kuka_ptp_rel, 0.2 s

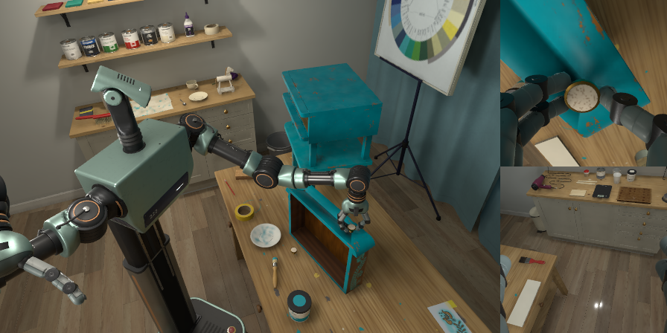R joints 64 101 120 -98 101 -46, 365 -517 861, 77 -39 -50, -47 -88 -4, 126, tips 0 -75 146, 12 74 147, -12 74 147. L joints 57 9 45 5 -102 -168, 669 323 334, 0 0 -100, 95 32 0, 23, tips 0 21 145, 12 -19 146, -12 -19 146. Torso joints 928. Camera 809 -561 1324, -41 67 -62, 88 47 -9

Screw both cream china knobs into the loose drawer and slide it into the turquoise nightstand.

R: PTP_REL {A1 -0.07, A2 0.09, A3 0.00, A4 0.05, A5 -0.10, A6 0.02}
L: PTP_REL {A1 0.18, A2 0.01, A3 -0.37, A4 -0.07, A5 0.18, A6 1.29}
L: GRIP(20.6)
L: SET_thumb({thumb_x 0.0, thumb_y 6.8, thumb_z 2.5})
L: SET_index({index_x 0.0, index_y -4.4, index_z 1.4})
L: SET_middle({middle_x 0.0, middle_y -5.6, middle_z 1.6})
